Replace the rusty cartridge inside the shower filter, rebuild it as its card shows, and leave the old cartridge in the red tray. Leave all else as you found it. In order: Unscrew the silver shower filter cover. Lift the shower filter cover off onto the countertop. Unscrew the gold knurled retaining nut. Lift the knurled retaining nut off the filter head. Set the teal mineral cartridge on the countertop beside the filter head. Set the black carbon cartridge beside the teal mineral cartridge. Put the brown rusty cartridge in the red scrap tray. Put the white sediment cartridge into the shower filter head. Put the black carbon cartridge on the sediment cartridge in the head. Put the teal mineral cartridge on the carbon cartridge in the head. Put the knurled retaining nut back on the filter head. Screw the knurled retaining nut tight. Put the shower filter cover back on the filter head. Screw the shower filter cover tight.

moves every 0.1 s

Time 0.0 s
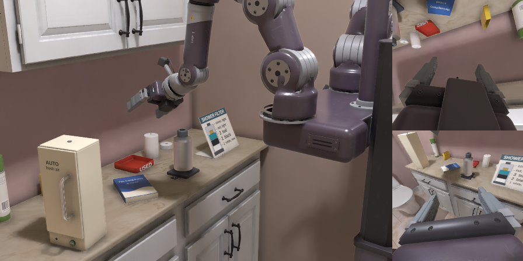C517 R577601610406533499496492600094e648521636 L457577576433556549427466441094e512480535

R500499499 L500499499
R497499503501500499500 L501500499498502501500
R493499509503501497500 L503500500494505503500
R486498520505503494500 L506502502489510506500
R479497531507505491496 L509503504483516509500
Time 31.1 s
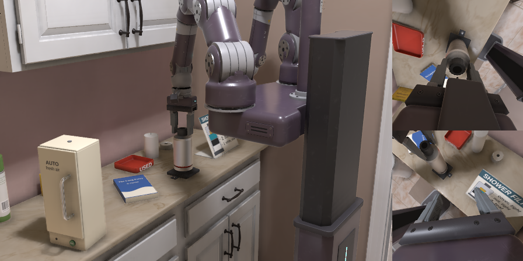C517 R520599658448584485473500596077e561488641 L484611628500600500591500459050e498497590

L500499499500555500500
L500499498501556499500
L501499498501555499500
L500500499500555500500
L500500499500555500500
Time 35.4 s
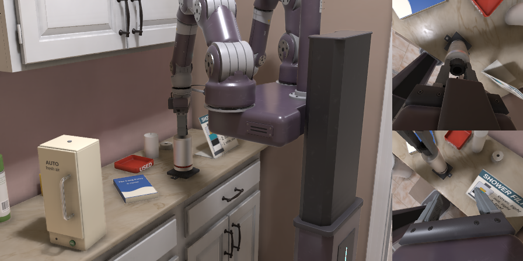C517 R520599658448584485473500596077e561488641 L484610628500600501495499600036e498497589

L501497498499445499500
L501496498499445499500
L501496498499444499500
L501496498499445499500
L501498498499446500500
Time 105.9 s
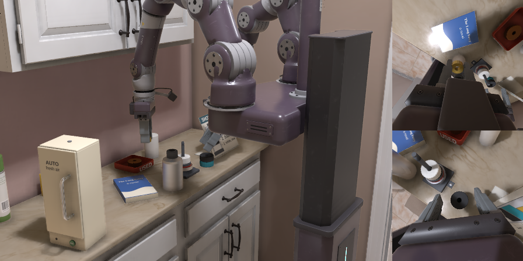C517 R503630647443582491485500599076e545515641 L456606594500600500508500600027e480489569

R501500499
hold
hold
R500505499
R501511499
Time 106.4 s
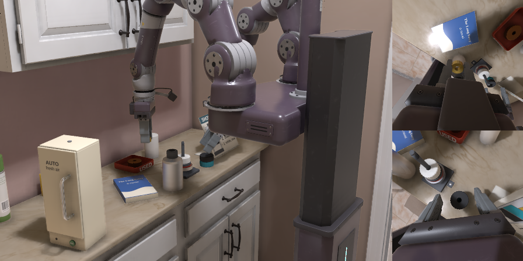C517 R503632647443582492485500599076e545516641 L456606594500600500508500600027e480489569

R501516499
R501519499
R501515499
R501511499
hold
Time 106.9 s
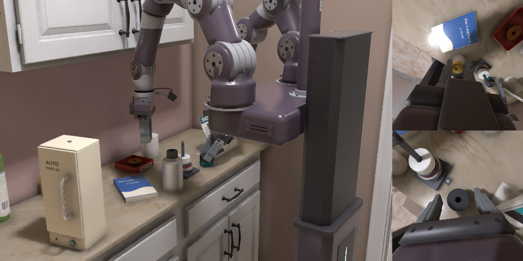C517 R503640647444582491485500599076e544525643 L456606594500600500508500600027e480489569

R501501499
hold
R500499499500500500472
hold
hold
hold
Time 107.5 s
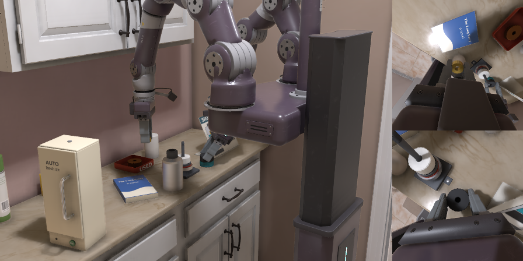C517 R503640647444582491485500599050e544525643 L456606594500600500508500600027e480489569

hold
R501499499500500500497
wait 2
R500493500
R500485500
R500473499
R499463498
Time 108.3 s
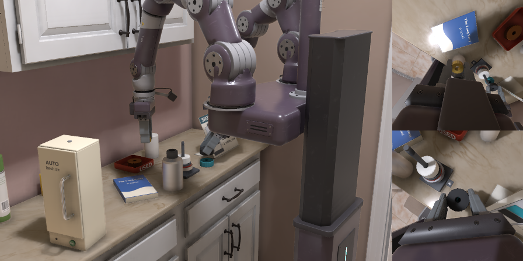C517 R503632647444582492485500599050e545519642 L456606594500600500508500600027e480489569

R497458496500499500500
R493456493500498500500
R486458487500496500500
R480465481499494500500
R472476474499492500500
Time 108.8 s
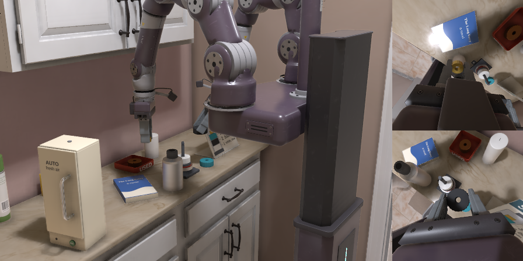C517 R496611640444582488479500598050e545499634 L456606594500600500508500600027e480489569

R467488469499490500500
R467498468500490501500
R471504471500491501500
R482509481
R494511492499498501500
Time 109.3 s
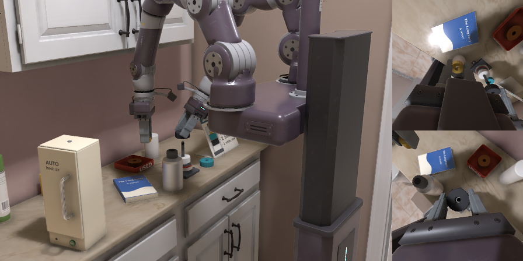C517 R482612627447582481466500594050e535500626 L456606594500600500508500600027e480489569

R500507497
hold
hold
hold
R501502499
R501506500
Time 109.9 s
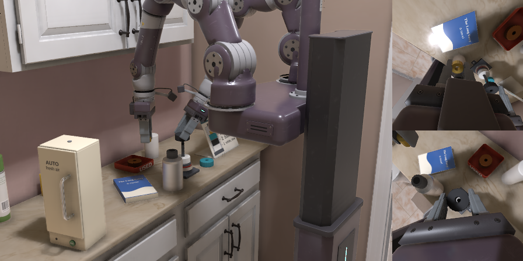C517 R482614627446582480465500594050e534502627 L456606594500600500508500600027e480489569

R501508500
R501509499
R502514499
R501520499501500500500
R501523499
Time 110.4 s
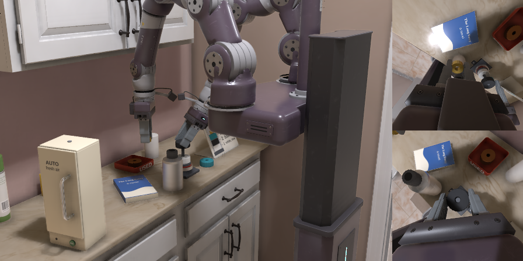C517 R482622627446582480465500594050e532509628 L456606594500600500508500600027e480489569

R501522499
R501517499
R502510499
hold
R501501499
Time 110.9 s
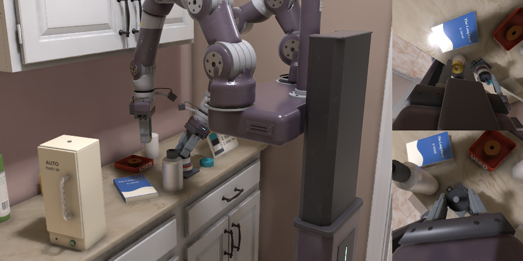C517 R482629627446582480465500594050e531516629 L456606594500600500508500600027e480489569

R501501499
hold
R501501499500500500525
hold
hold
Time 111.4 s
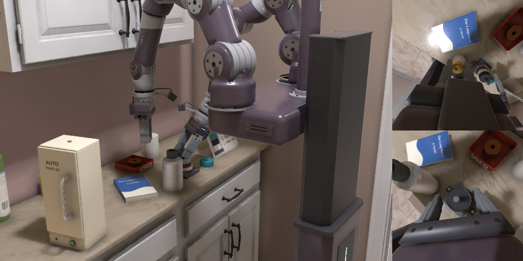C517 R482630627446582480465500594075e531517629 L456606594500600500508500600027e480489569

hold
hold
hold
R501493500
R500484500
R500473499
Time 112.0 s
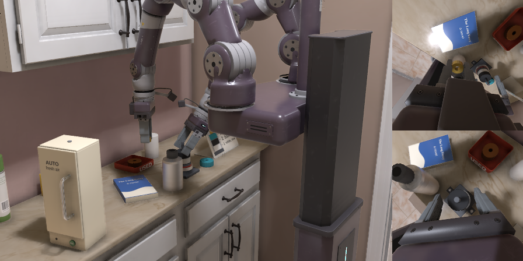C517 R482626627446582480465500594075e532514628 L456606594500600500508500600027e480489569

R502464500
R507461506500502499500
R514466513500504499500
R524479522500506500500
R532495530500509500500
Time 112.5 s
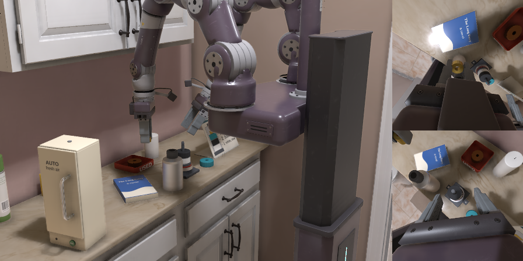C517 R490609634445582485472499596075e540498629 L456606594500600500508500600027e480489569

R534509532499509500500
R531519528500508500500
R525530521500507500500e506525521
R516537513500505500500
R510539507
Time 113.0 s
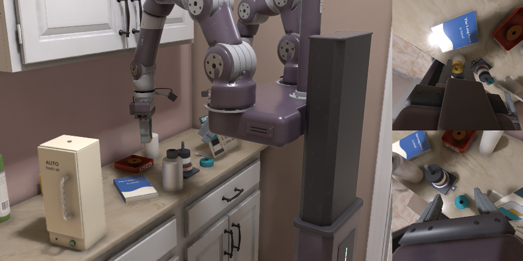C517 R502624647443582490484501599075e545508640 L456606594500600500508500600027e481489568

R506537503501501499500
R504529500501501499500
R502519499
R501508499
R501502499
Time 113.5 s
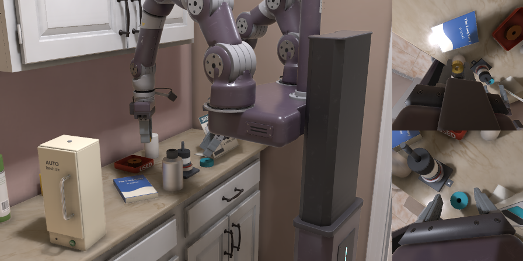C517 R503635647444582491485500599075e544520643 L456606594500600500508500600027e481489568

hold
hold
R501505499
R501511498
R501516498
R501518499
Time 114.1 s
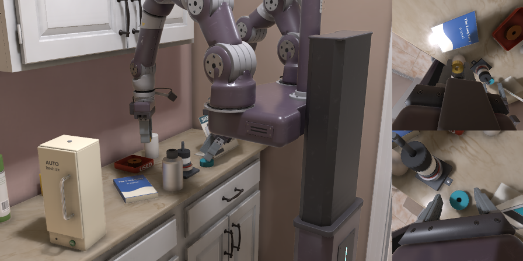C517 R503640647444582491485500599075e543525643 L456606594500600500508500600027e481489568

R501516499
R501511499501501501500
hold
R501500499500500500500
R501499499
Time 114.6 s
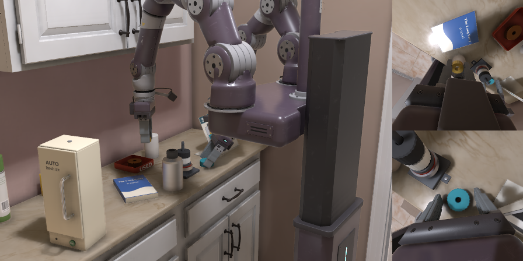C517 R503645647443582492485500599075e543530644 L456606594500600500508500600027e481489568

R501500499500500500472
hold
hold
hold
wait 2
R500492499
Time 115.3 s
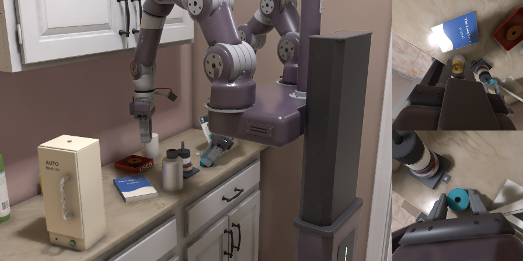C517 R503645647443582492485500599050e543530644 L456606594500600500508500600027e481489568

R500483499
R500470499
R499460499
R497454497500499500500
R494452494500498500500
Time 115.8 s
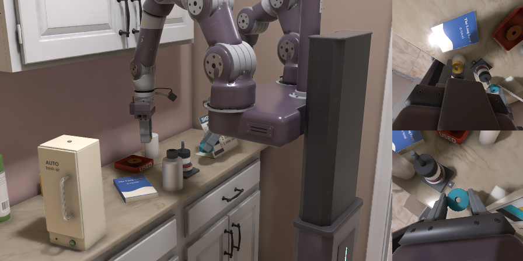C517 R503628647443582492485499599050e545514640 L456606594500600500508500600027e481489568

R489453490499496500500
R483458484499495500500
R474469476500493500500
R467481469500490500500
R465493466499489500500
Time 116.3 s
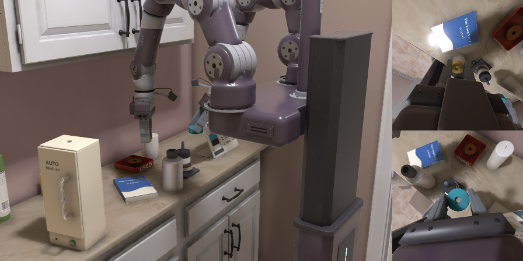C517 R492610636445583486474499597050e542497630 L456606594500600500508500600027e481489568

R467502469499491501500
R478509479499494501500
R491511490500497501500
R499507496500499501500
hold
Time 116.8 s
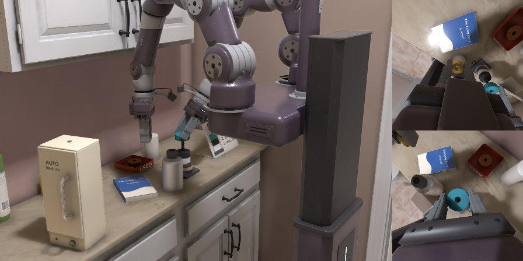C517 R482613627446582480465500594050e534502626 L456606594500600500508500600027e481489568

hold
hold
hold
hold
R501500500
R501500500
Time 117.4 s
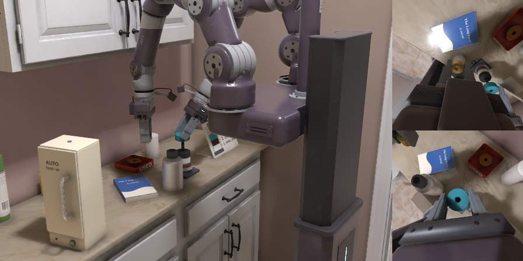C517 R482613627446582480465500594050e534502626 L456606594500600500508500600027e481489568

hold
hold
R500502500
R500505500
R501507499
R501509499
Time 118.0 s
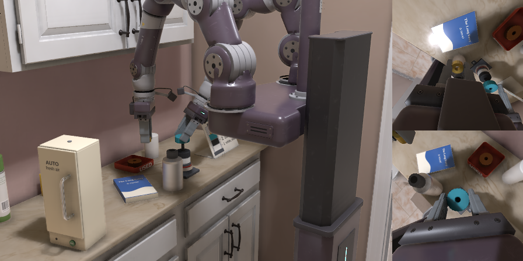C517 R482616627446582480465500594050e534504627 L456606594500600500508500600027e481489568

R501515499
R501519499
R501515499
R501509499
R501504499
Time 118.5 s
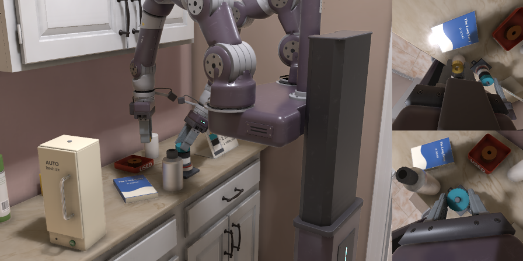C517 R482624627446582480465500594050e532511628 L456606594500600500508500600027e481489568

hold
hold
hold
R501501499500500499525
hold
